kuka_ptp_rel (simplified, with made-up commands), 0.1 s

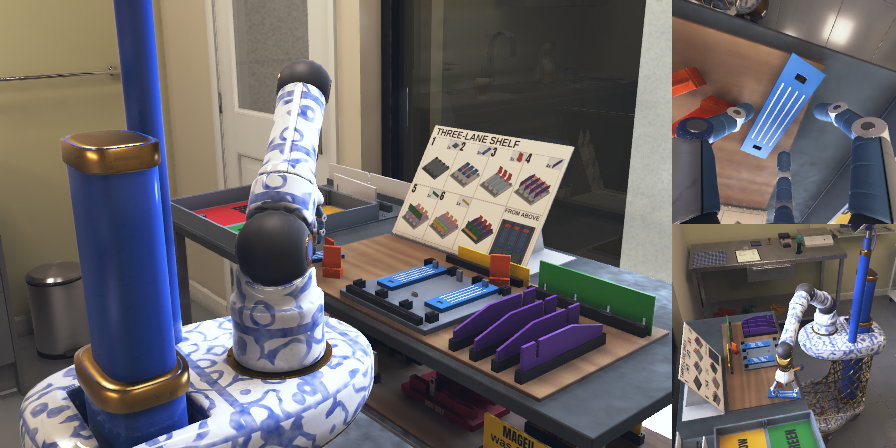R joints -45 47 15 74 -12 60 -16, 397 455 47, 0 0 -100, 22 98 0, 77, tips 0 -47 147, 40 23 146, -40 23 147. Torso joints 526. Base. Camera -420 -849 553, 55 79 -29, 82 -58 -2

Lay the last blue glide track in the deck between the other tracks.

PTP_REL {A1 -0.05, A2 0.33, A3 -0.06, A4 0.03, A5 -0.06, A6 -0.36, A7 0.04}
GRIP(76.4)
